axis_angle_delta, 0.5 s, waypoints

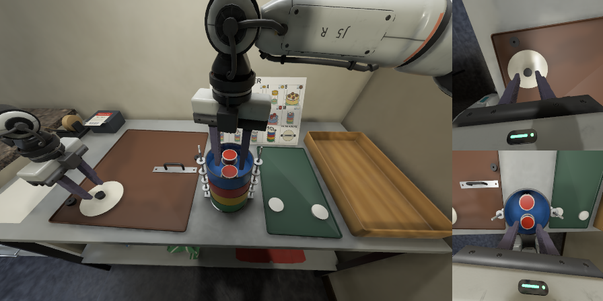R 392 -10 224, 0 0 -100, -20 -98 0, 48. L 409 434 68, 0 -1 -100, 100 -5 0, 42. Base. Head 0 45. Camera 151 0 502, 71 0 -71, 0 -100 0

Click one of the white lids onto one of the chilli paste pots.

right position: -3.6 -8.3 1.9; rotation: 0.00 0.01 -1.00 15.6; gripper: 6.6
left position: 0.0 0.0 0.0
base: 0.0 0.0 0.0
